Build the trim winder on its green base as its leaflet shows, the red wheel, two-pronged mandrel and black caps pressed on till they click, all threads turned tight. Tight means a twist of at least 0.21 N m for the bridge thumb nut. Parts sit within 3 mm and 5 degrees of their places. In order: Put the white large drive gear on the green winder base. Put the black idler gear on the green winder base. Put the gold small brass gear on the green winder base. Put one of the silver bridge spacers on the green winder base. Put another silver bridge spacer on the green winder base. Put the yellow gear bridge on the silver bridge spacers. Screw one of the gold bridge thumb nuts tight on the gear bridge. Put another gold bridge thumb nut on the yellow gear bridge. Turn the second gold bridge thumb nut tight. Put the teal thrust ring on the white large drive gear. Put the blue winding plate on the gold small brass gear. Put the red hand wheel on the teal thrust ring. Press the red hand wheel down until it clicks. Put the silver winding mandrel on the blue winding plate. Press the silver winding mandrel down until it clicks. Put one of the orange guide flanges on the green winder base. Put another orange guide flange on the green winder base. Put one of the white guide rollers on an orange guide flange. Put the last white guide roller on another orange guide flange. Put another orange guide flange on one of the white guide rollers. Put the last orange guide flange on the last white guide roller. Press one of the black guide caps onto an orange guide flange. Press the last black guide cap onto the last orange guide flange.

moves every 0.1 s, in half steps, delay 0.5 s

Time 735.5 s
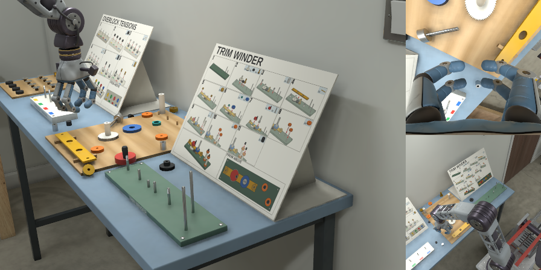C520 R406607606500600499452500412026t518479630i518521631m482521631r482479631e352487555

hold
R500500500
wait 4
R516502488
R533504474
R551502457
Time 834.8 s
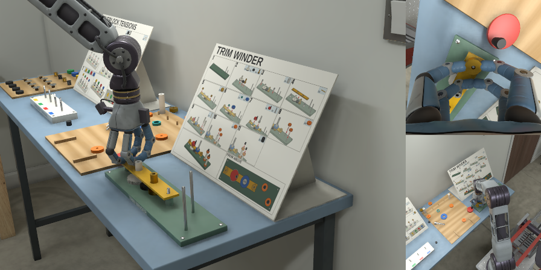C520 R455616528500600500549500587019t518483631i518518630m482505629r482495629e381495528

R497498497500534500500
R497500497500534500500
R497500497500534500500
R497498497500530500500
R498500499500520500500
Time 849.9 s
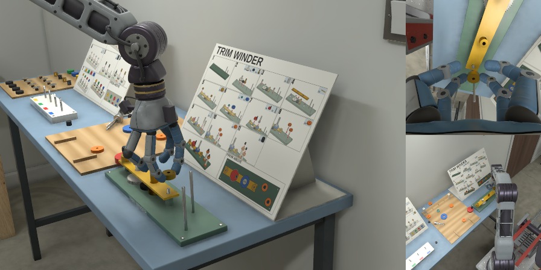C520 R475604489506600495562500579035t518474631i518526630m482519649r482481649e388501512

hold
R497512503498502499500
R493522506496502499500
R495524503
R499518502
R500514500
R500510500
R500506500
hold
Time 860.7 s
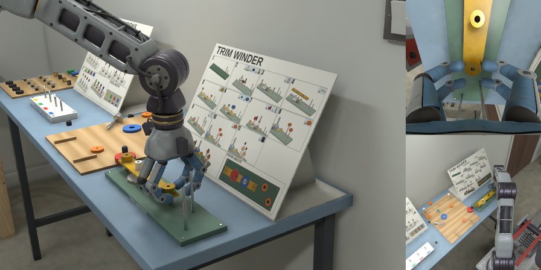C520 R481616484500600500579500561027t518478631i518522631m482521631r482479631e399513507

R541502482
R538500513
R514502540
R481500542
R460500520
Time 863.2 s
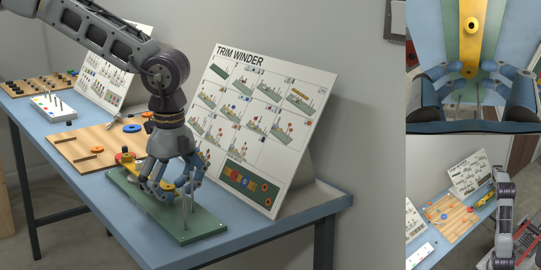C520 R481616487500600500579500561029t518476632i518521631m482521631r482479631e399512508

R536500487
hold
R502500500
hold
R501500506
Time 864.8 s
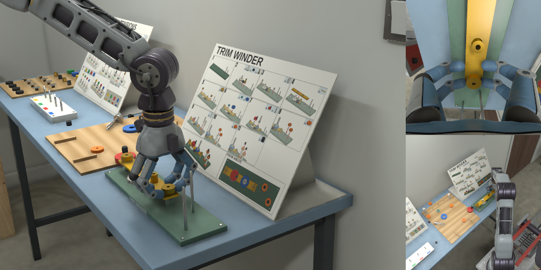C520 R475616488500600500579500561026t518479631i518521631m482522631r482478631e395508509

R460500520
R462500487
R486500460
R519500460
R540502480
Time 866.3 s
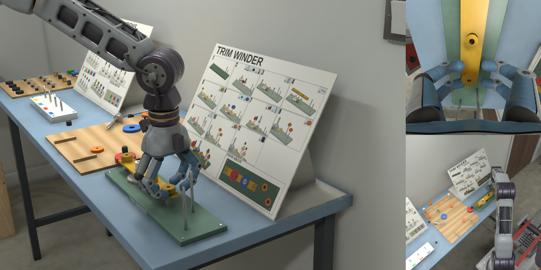C520 R477616489500600500579500561026t518479631i518521631m482521631r482478631e396509509

R481500542
R460502520
R461500485
R486500460
R519500460
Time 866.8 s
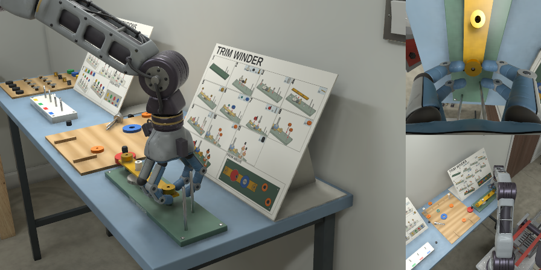C520 R481616484500600500579500561027t518478631i518522631m482521631r482479631e399513506

R540502480
R538500513
R514502542
R481500542
R458502523
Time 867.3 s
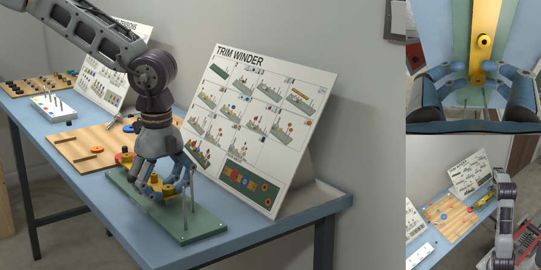C520 R475616485500600500579500561026t518479631i518521631m482524632r482479631e395509507

R461500485
R486500460
R519500460
R542502477m500496499
R538500487
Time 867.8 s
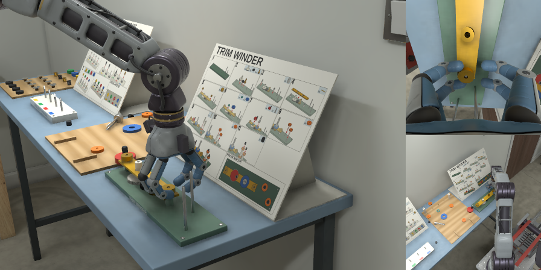C520 R480616488500600500579500561027t518478631i518521631m482521631r482478631e398511509

hold
Rm500501500
Rm500501500
R500500500500496500500
R503498505500470500500
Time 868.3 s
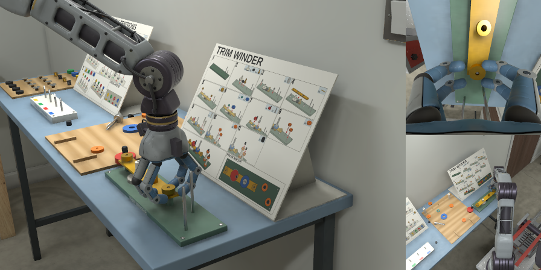C520 R479616483500600500579500561027t518479631i518522631m482521631r482479631e398512506

R506498509500442500500
R507500511500428498500
R505500511500424498500
R503500512500424500500
R502500510500430500500
R501500506500458500500
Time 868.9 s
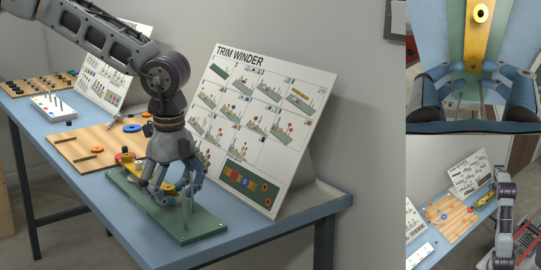C520 R481616482500600500573500568026t518479631i518521631m482521631r482479631e399513506

R500500502500486500500
R500500502500498500500
hold
R500500500
hold
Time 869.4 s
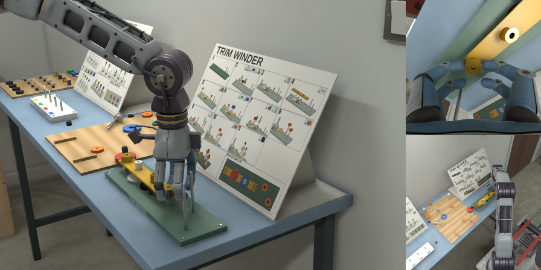C520 R483616485500600500515500599026t518479631i518521631m482521631r482479631e400513507

Ri500496500m500496500r500503500
Ri500495500m500495500r500505500
Ri500495500m500495500
Ri500500499m500495500r500505500
Ri500501499m500495500r500505500
Rm500495500r500505500
Rm500495500r500505500
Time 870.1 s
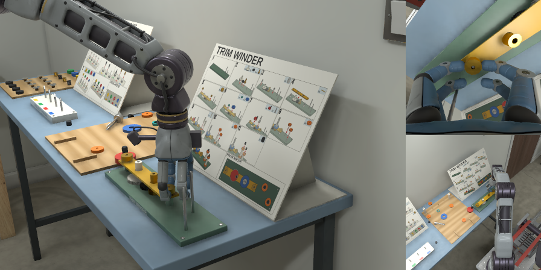C520 R483616486500600500508500600025t518479631i518520631m482520631r482480631e400513507

Rm500495500r500505500
Rm500495500r500505500
Rm500495500r500505500
Rm500495500r500505500
Rt500508497i500490496m500492495r500508495
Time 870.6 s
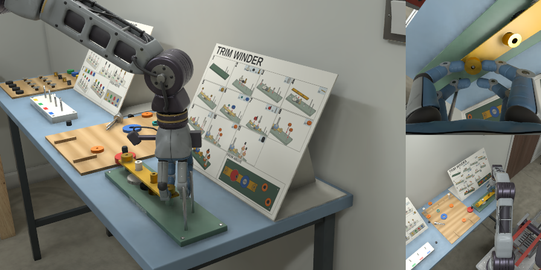C520 R483616486500600500508500600025t518479631i518520631m482513631r482487631e400513507

Rt500514493i500481490m500484488r500516488
Rt500518490i500475484m500478481r500521481
R500498500i500476485m500479483r500520483
Rt500518490i500475485m500478484r500521484
hold
hold
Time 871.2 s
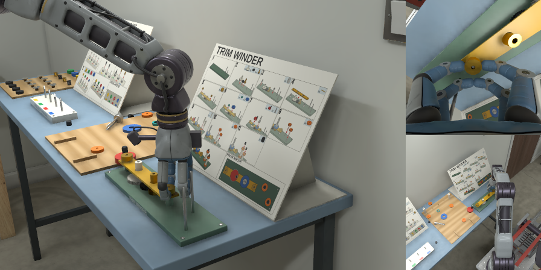C520 R483616486500600500508500600023t518480630i518520631m482506631r482494631e400513507

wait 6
R500498500500508500500
R500498498500520500500
R499498496500530500500
R499498496500534500500
R499500496500534500500
R499500496500534502500
R499498496500534502500
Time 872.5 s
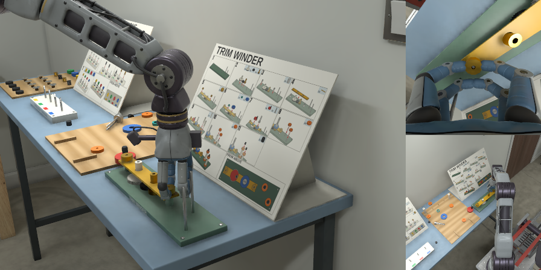C520 R483616485500600500510500599019t518483630i518518630m482505629r482495629e400513507

R499498496500534500500
R499498496500536500500
R499498496500536500500
R499498496500528500500
hold
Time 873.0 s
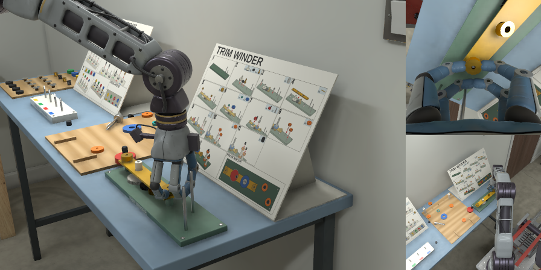C520 R482616484500600500537500593019t518483630i518518630m482505629r482495629e400513507

hold
hold
R502500500500504500500t500510495i500486494m500488493r500512493
Rt500500499i500499500m500499500r500501500
Rt500499500i500500501m500501500r500499500
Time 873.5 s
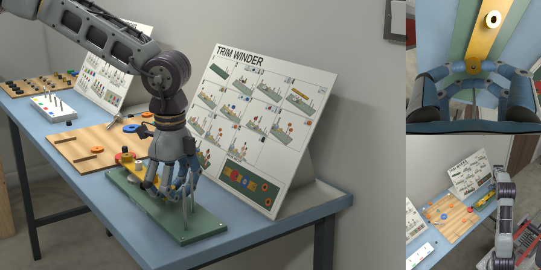C520 R482616483500600500562500579019t518483631i518518630m482505629r482495629e399513506

R500500500i500500499
R500500500t500500499i500500499m500500499r500500499
Rt500500499i500501499m500500499r500500499
Rt500496499i500504499m500504499r500496499
Rt500493499i500509499m500512500r500488500
Rt500490499i500511500m500518501r500483501
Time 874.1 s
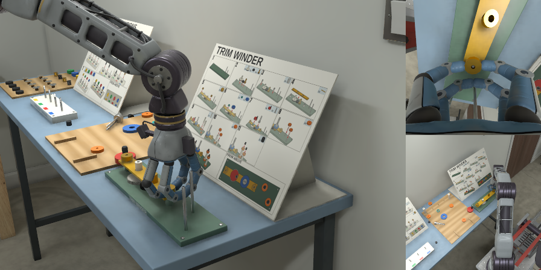C520 R482616483500600500563500577023t518481631i518520631m482506630r482493630e399513506

Rt500495500i500508500r500485501
Rt500499501i500503500m500510501r500490501
R500500500500502500500t500503500i500499500
Rt500503500i500497500
R500482502i500497500
R499462506500498500500i500497500
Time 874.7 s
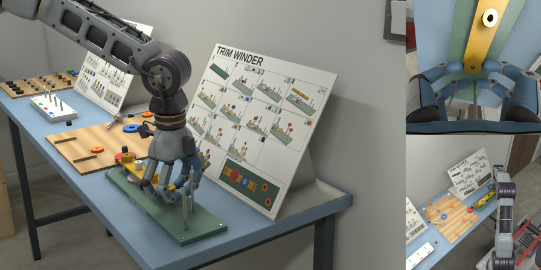C520 R482616483500600500564500577041t518472630i518529630m482519630r482481630e399513506

R499460539500496500500i500497500
R499474581500492500500
R492486605500490500500
R485492609500492500500
R479496610502492500500
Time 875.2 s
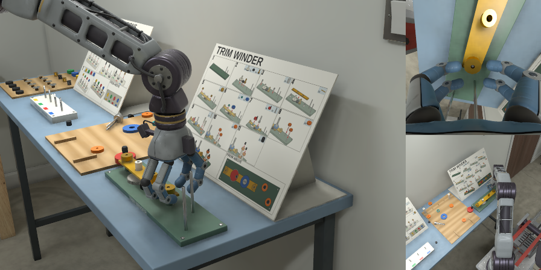C520 R482615483500600500565500576038t518474630i518529630m482526631r482474630e399513506

R475496611502490500500
R473496607500490502500
R471496608500490502500
R471496608500492500500
R469494608502492500500
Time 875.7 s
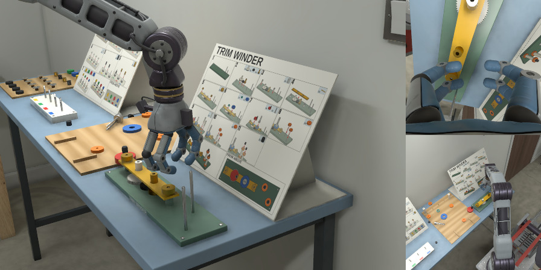C520 R480608503500600499560500580035t518474630i518526630m482526631r482474630e395507516

R471496608502490501500
R473496607500490500500
R475500609500490500500
R477500608502492500500
R483502609502492501500
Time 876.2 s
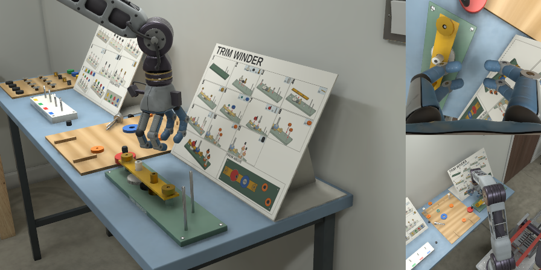C520 R473607533500600499553500585035t518474630i518526630m482526631r482474630e389501530

R488504610500490502500
R492508611500490500500
R496510612502490500500
R500514611502492500500
R506518608500492500500
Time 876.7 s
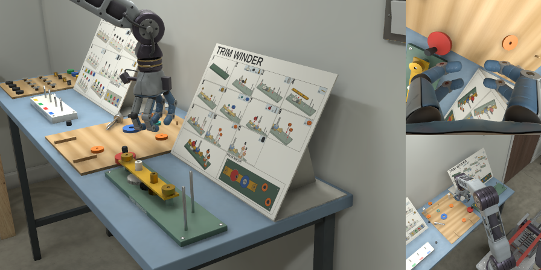C520 R465607562501600500545500589035t518474630i518526630m482526631r482474630e384499542

R510520594500492500500
R513524577502492500500
R511522553
R508518531
R503510512500498500500
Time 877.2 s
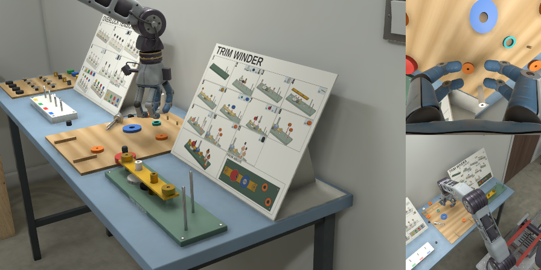C520 R463609592500600500537500593035t518474630i518526630m482526631r482474630e386505556

R501506504
hold
hold
hold
hold
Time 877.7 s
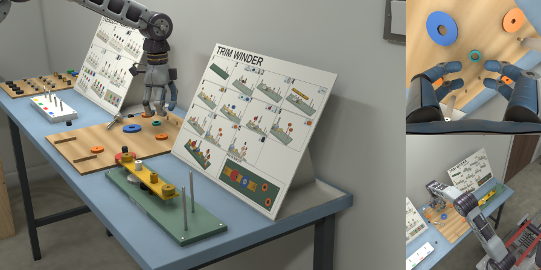C520 R466614610500600500533500595035t518474630i518526630m482526631r482474630e391513567

hold
R498514500
R498528500
R498532500
R500530500
R500526500
R500520500
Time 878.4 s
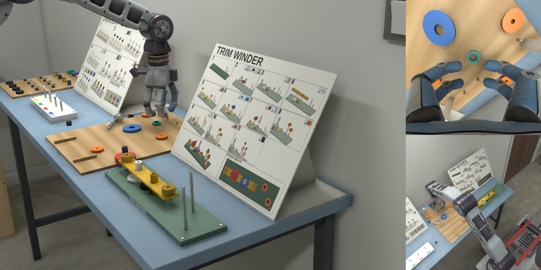C520 R466615611500600500532500595035t518474630i518526630m482526631r482474630e391514567

hold
hold
hold
R500500500t500503500i500497500m500496500r500503500
Rt500504500i500495500m500495500r500505500
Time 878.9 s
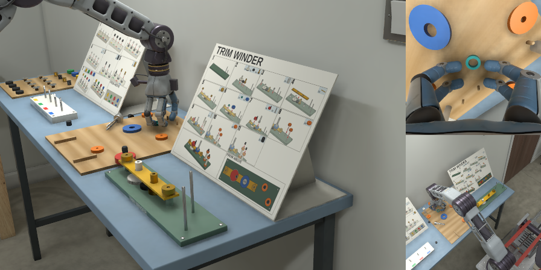C520 R466622611500600500532500595035t518474630i518526630m482526631r482474630e393517568

Rm500495500
Rt500503500i500495500m500495500r500505500
Ri500495500m500495500r500505500
Rt500502500m500495500
Rt500503500i500495500m500495500r500505500
Rt500504500i500495500m500495500r500505500
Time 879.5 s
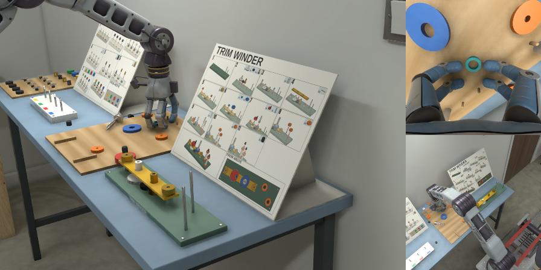C520 R466624611500600500532500595029t518477630i518523630m482522631r482477630e393517569

Rt500499500i500501500m500495500
Ri500501500m500495500r500505500
Rm500495500r500505501
Rm500495500
Rm500495500r500505500
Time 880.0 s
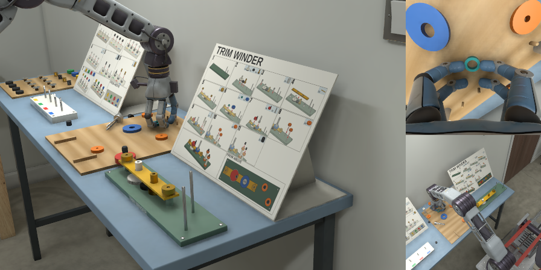C520 R466623611500600500532500595022t518480631i518518630m482516631r482483630e393517569

Rm500495500r500506500
Rt500503500i500499500m500498500r500503500
Rt500506499i500495498m500496498r500504498
Rt500509498i500490496m500492495r500507495
Rt500509496i500487494m500490493r500510493
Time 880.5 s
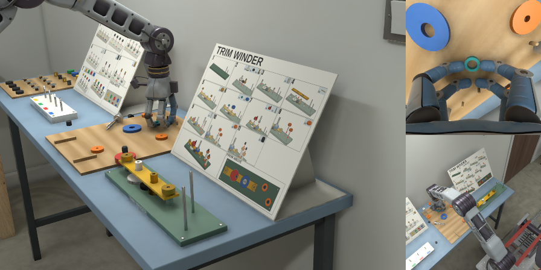C520 R466623611500600500532500595023t518479631i518518631m482509631r482489631e393517569

hold
Rt501509496i500487494m500490494r500510494
hold
hold
R499484496
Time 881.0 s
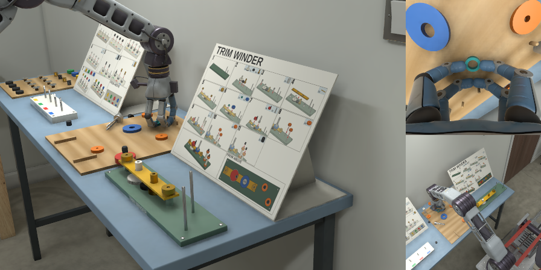C520 R466623611500600500532500595020t518482631i518518631m482506630r482493631e393517569

R499470486502502500500
R502466456
R502476425500504500500
R502478405498506500500
R500482399498506500500
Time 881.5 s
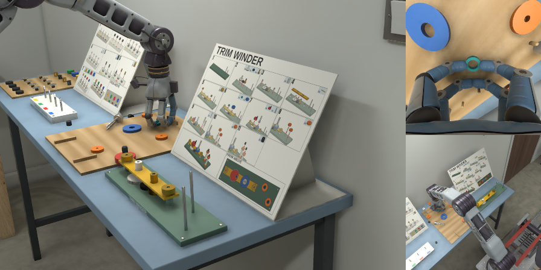C520 R466623611500600500532500595018t519483631i518517631m482505630r482494630e393517569

R502482397500506500500
R502484397500504502500
R502484397500504500500
R502486397498506500500
R502486397498506500500
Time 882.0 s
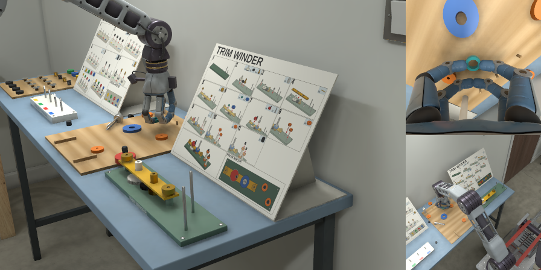C520 R466616597501600500534500594018t519483631i518517631m482505630r482493630e390510560

R502486397498506500500
R501486395500506500500
R502486397500504500500
R502488397498504500500
R502488397498506500500t499508496i501487494
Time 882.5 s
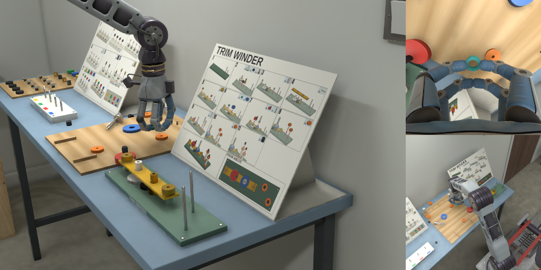C520 R466612569500600501539499592018t519483631i518517631m482505630r482493630e387502546

R502488397498506500500i501487494
R501490401500504500500i501487494
R502494413500504500500i501487494
R501498430498504500500i501487494
R501500452i501487494
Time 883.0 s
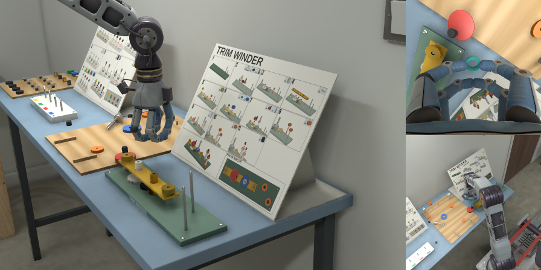C520 R467608541500600501543499590018t519483631i518517631m482505630r482493630e385499533

R499502471i501487494
R499502488500502500500i501487494
Ri501487494
Ri501487494
Ri501487494
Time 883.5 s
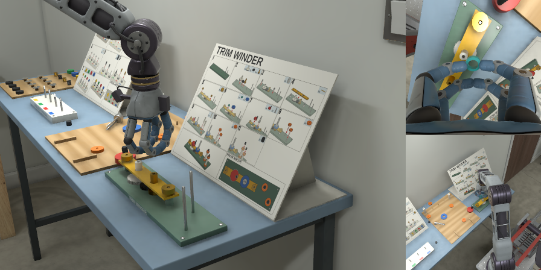C520 R467606516500600500547500588018t518483631i518517631m482505630r482493630e385498522

Ri501487494
Ri501487494
Ri501487494
Ri501487493
Ri501487493
Ri501487494
Ri501487494
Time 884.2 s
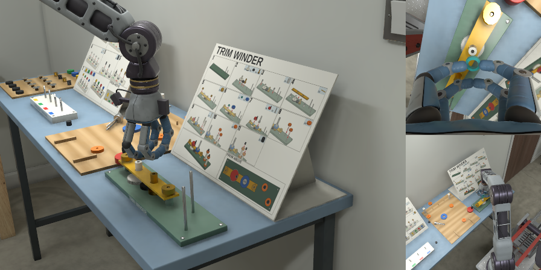C520 R467607513500600500548500588018t518483631i518517631m482505630r482493630e385498521

R498502500500500498500i501487494
R489508505499500496500i501487494
R482516511497500495500i501487493
R483520508497500495500i501487493
R491518504i501487493
R496514501i501487493
R499512502i501487494
R500506500i501487494
Ri501487494
Ri501487493
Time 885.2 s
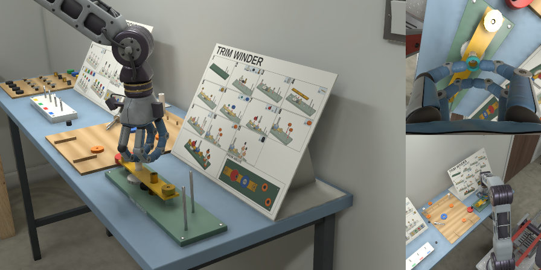C520 R464609514503600499548500588018t518483631i518517631m482505630r482493630e383497522

Ri501487493
R500502500i501487493
R500510500i501487494
R500520500i501487494
R500520500i501487494
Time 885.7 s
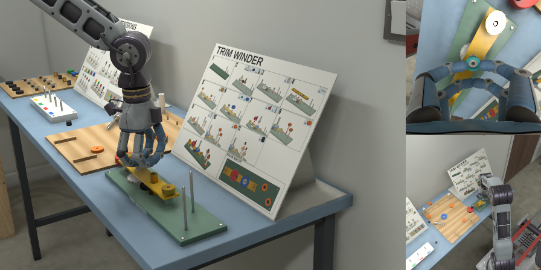C520 R464612514504600498548500588018t518483631i518517631m482505630r482493630e383497522

R500514500i501487493
R500508500i501487493
Ri501487493
Ri501487494
Ri501487494
Rt500506497i501490496m500492496r500508496
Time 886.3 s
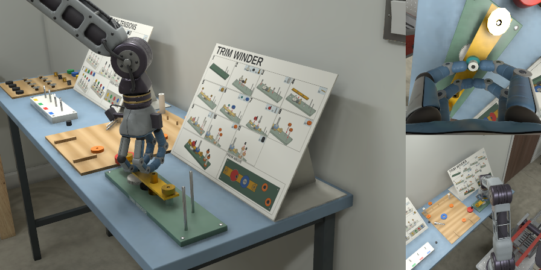C520 R464616514504600499548500588018t518483631i518517631m482505630r482493630e385498522

Rt500502499i500496499m500497499r500503499
R500500500500502500500t500499500i500500501m500501500r500499500
Ri500501500
hold
Rt500499499i500501499m500501499r500499499
Rt500497499i500503499m500503499r500497499
Rt500493501i500507499m500509500r500492500
Rt500492500i500509500m500515501r500485501
Rt500493501i500509500m500517501r500485501
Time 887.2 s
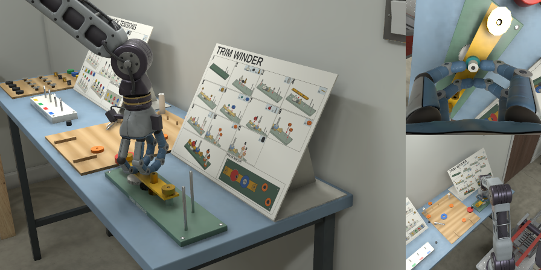C520 R464616514503600499549500587021t518481631i518518632m482506631r482492631e385498522

Rt500497500i500505499
Rt500497500i500505500m500510500r500491500
Rt501495501i500506504m500509501r500491501
R500496500i500505503m500507501
R499480504i500502501m500505501r500495501
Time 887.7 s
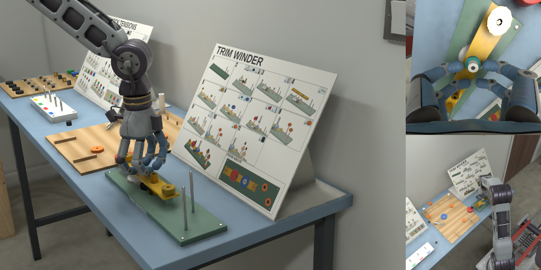C520 R464616514504600499549500587033t518475631i518524631m482514630r482485630e385498522

R495464514t500499500
R488458544
R480464577
R475478599500498502500
R474492603
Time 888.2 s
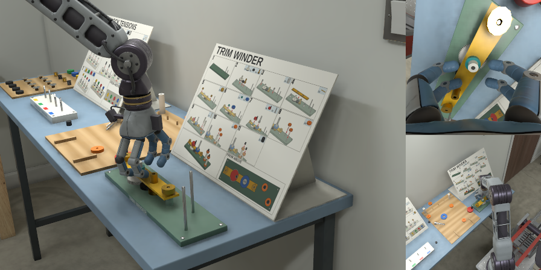C520 R464616514504600499549500587050t519468632i518534633m482531631r482469631e385498522

R476502605502500501500
R476508605
R478512604502500501500
R478516604
R478518604
